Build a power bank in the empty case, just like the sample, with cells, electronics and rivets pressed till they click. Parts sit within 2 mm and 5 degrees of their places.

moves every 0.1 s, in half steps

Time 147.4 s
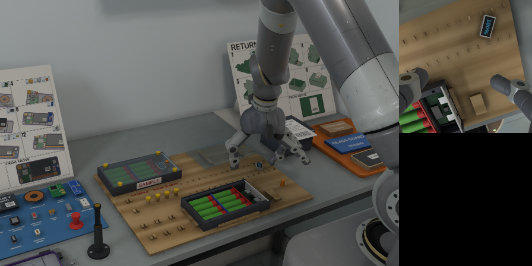C528 R550659521504599515599493515076t500441676i530625657m500540670r470625657e540521438

R521502562510518497500t500510500m500489488
R521504557508518498500t500510499m500490493
R516504549507516496500t500511492m500491497
R513506539505512497500t500512487m500489499
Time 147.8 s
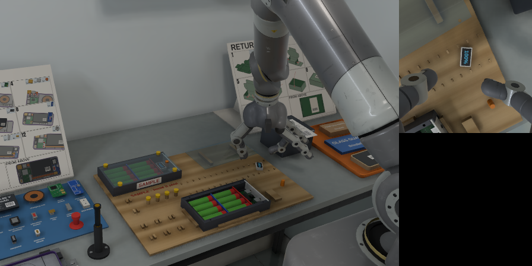C528 R554660531508598519600491502054t500451675i530625657m500529661r470625657e537528444

R507506526503508498500t500512483m500494499
R507504517503504498500t500512488m500495500
R505504509t500509493m500497500
R502506503t500507498
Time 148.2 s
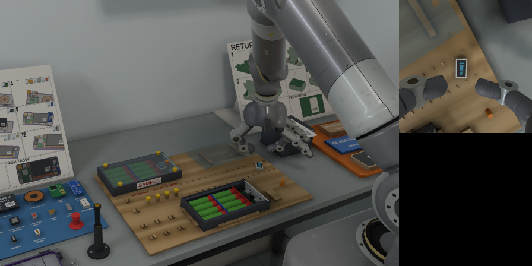C528 R556661536511597520599490498030t500468657i530625657m500521660r470625657e535531446

Rt500505500
R500502500t500505501
Rt500507500
R500502500500502500500t500506500
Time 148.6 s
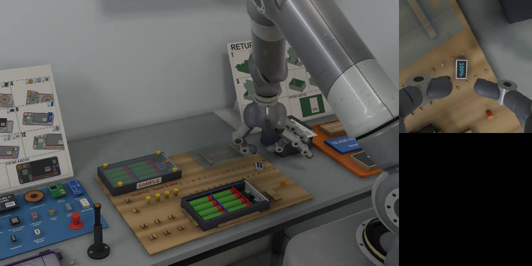C528 R556662536511597521599490498024t500473658i530625657m500520660r470625657e535531447

Rt500505500
Rt500502499i500498502m500495498r500498502
Rt500501500i500501500m500499500r500500501
R500510500t500501500m500501500
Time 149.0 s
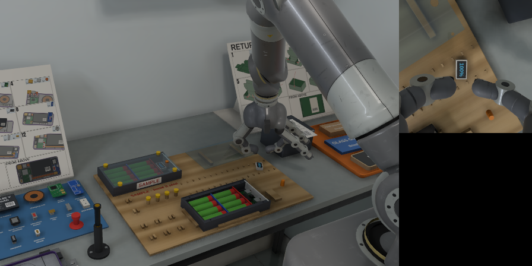C528 R556662536511597520599490497018t500477658i530625657m500518659r470624657e535532447

R500528500
R500542500
R499548498
R499540498
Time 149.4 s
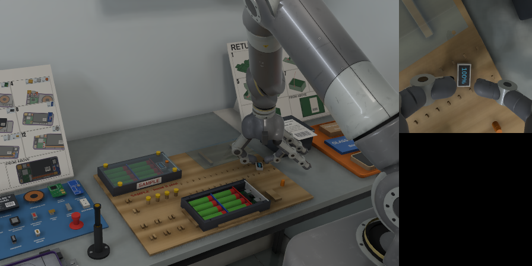C528 R555671536511597520599489497020t500477658i530625656m500520660r470624657e534536450

R502526499
R500510500
R500502500
R500500500
hold
Rt500502500m500499500
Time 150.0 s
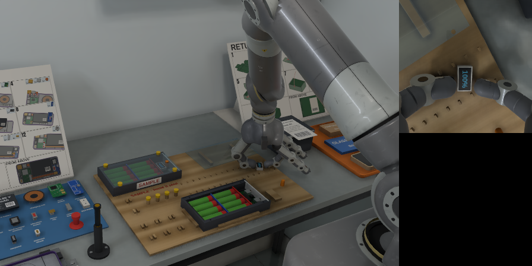C528 R556674536511597520599490497020t500477658i530625656m500520660r470624657e534538452

Rt500505500m500495500
hold
Rt500504500m500495500
Rt500504500m500495500
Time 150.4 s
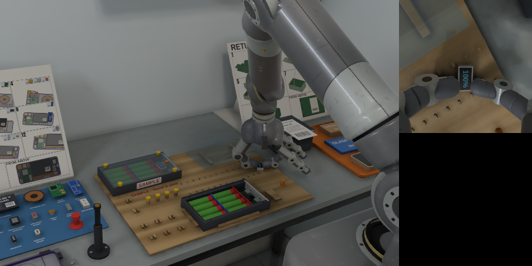C528 R556674536511597520599490497011t500482658i530625656m500516660r470624657e534538452

Rt500499500m500499500
Rt500500498i500498502m500497498r500499501
Rt500502497i500493506m500494496r500494505
Rm500495497r500493506
R500488500t500504499i500492506m500494498r500493506
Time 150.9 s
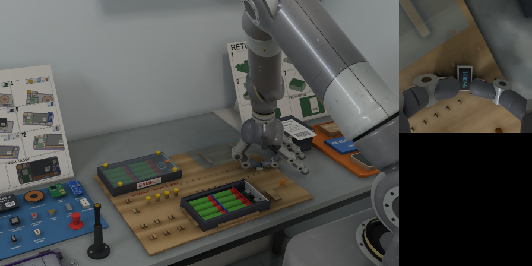C528 R556674536511597520599490497011t500481657i530622660m500515660r470621660e534538452

R500470500i500492506r500492506
R500440500i500492506r500492506
R500414500t500504498i500492505m500494497r500492506
R500396496500492500500i500492505r500492505
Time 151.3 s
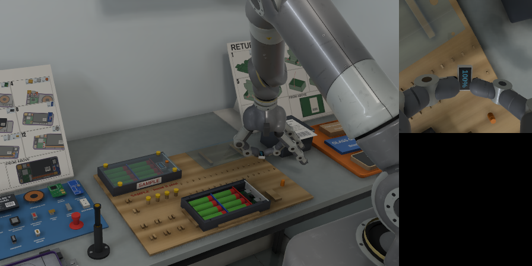C528 R555661536510597521599490497010t500481658i530611668m500515661r470612668e535531446

R498392492500482500500i500492505
R496408484500460500500i500492505r500497502
R494434476497432499500i500492505r500496502
R494454469497416499500
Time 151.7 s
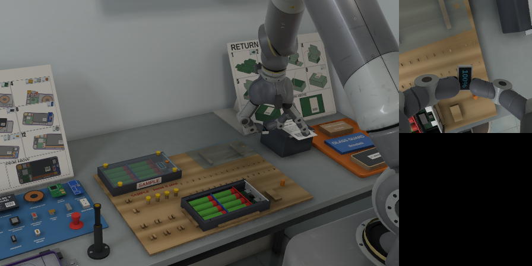C528 R554643533505597523597490521010t500481658i530603673m500515661r470606671e547516436

R491466468500410500500
R490474466500410500500r500497502
R490480469498414501500r500496502
R490486469498414501500
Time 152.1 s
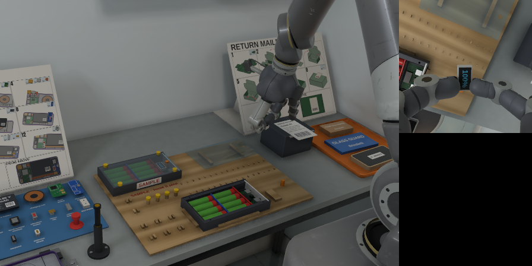C528 R552635525488597520555489583010t500481658i530599675m500515661r470601674e564507433

R491490471498414501500r500499500
R491494471498414501500r500499500
R490498469498412501500r500498501
R488500470500410500500
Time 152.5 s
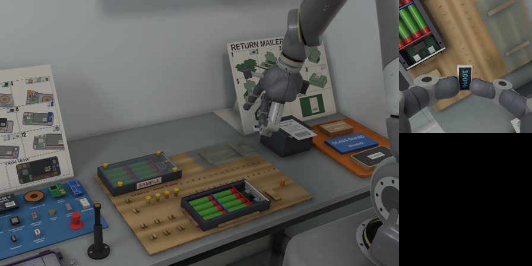C528 R550634519479597510499490599010t500481658i530599675m500515661r470598675e573506434

R487502468500410500500m500494496r500497501
R487508468498408501500
R487512468498406501500
R487516468500406500500
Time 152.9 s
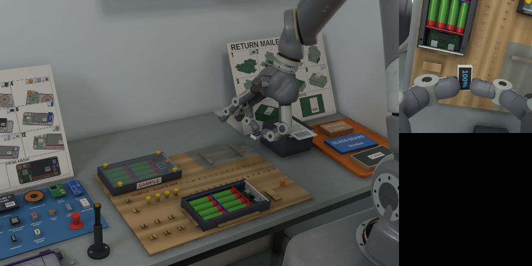C528 R546635510478597492428489569010t500481658i530599675m500515660r470595676e576508439

R486522467499406498500
R484528468499408498500e487518526
R485538469500412500500e482518526
R485548469500414500500
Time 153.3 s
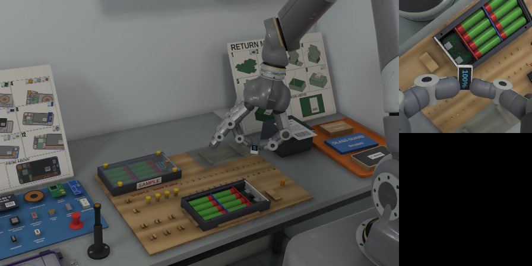C528 R543641503489597480401490505010t500481658i530599675m500515660r470595676e574511444

R488560470500420500500
R488572475500434500500
R492576482500454500500
R496568489500472500500
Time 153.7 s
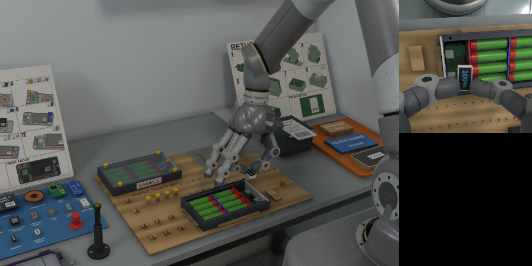C528 R541657497500597477411490455010t500481658i530599675m500515660r470595676e570517452

R497546495500488500500
R499526498
R500512500
R502506499
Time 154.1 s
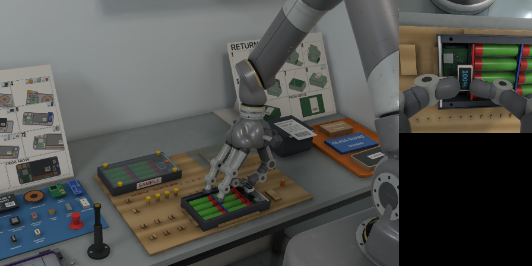C528 R541664497502597477414490450010t500481658i530599675m500515660r470595676e568521456

hold
hold
Ri500502499r500503499
Ri500505497r500505498
hold
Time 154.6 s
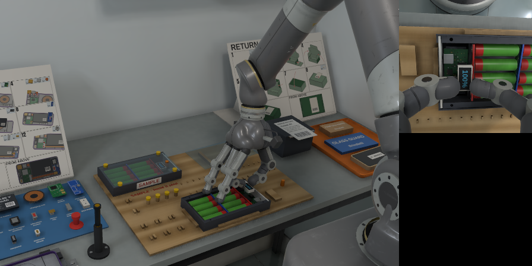C528 R541664497502597477414490451010t500481658i530600674m500515660r470597675e568521456

Ri500505497r500505498
Ri500505497r500505498
Rr500505497
Ri500505497r500505497
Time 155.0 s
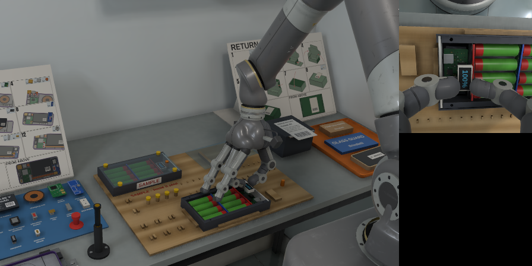C528 R541664497502597477414490451010t500481658i530605671m500515660r470603673e568521456

Ri500504497r500505497
Ri500504497
hold
hold
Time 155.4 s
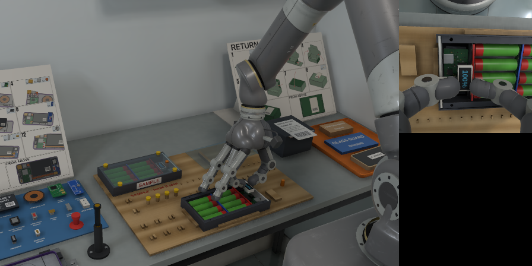C528 R541664497502597477414490451010t500481658i530610668m500515660r470608670e568521456

R499508503502498499500
R499516503
R500518500500498500500
R500514500
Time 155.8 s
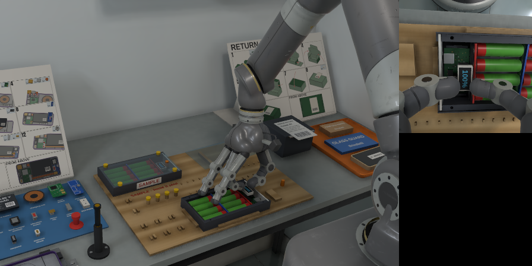C528 R541667497502597477414490450010t500481658i530611667m500515660r470609670e568523457

R500510500
R500508500
hold
Ri500504497r500504497
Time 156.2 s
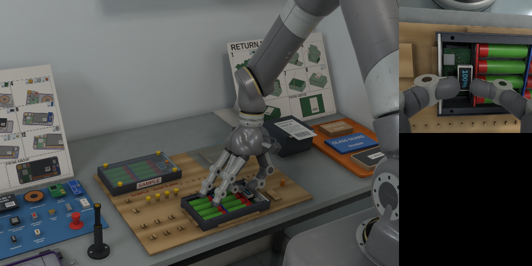C528 R541669497502597477414490449010t500481658i530611667m500515660r470609669e568524458

R500502500r500504497
Ri500504497r500504497
Ri500504497r500504497
Rt500503498i500504497r500504497
Rt500502499m500495497
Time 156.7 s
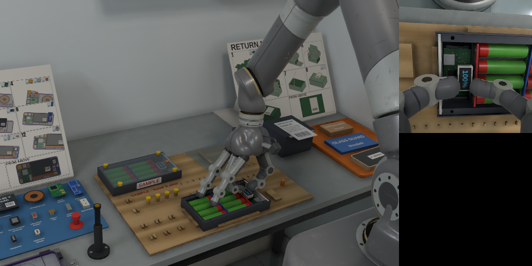C528 R541669497502597478414490449010t500481658i530616664m500515660r470614666e567524458

Rt500501500i500499500m500498499r500501500
Rt500499500i500497502m500501500r500498502
Rt500498500m500502500r500497502
Ri500499501
